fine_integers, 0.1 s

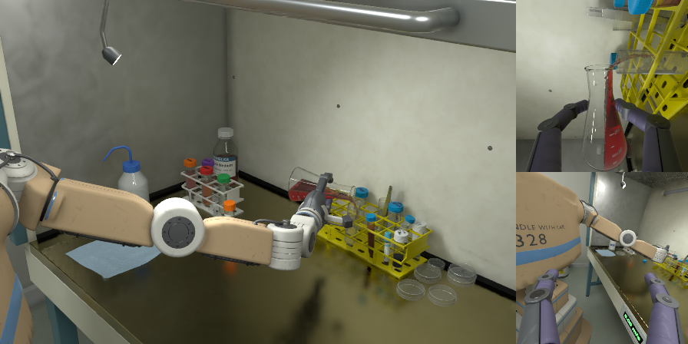R 333 -108 227, -37 92 -13, 92 39 11, 126, tips 0 -74 146, 0 74 147. L 615 627 138, 38 93 -1, 3 -2 -100, 35, tips 0 25 145, 0 -26 145. Camera 457 -517 697, -1 91 -41, 100 1 1
33346,-10788,22712,-9179,-15455,-9543,12610,0,-7437,14613,0,7362,14675,61474,62733,13823,-15613,2795,-3255,3499,0,2537,14499,0,-2623,14544

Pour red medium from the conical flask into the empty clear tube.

33347,-10790,22691,-9176,-15460,-9549,12610,0,-7436,14613,0,7360,14675,61481,62769,13959,-15541,2918,-3138,2054,0,-822,12922,0,2051,12042
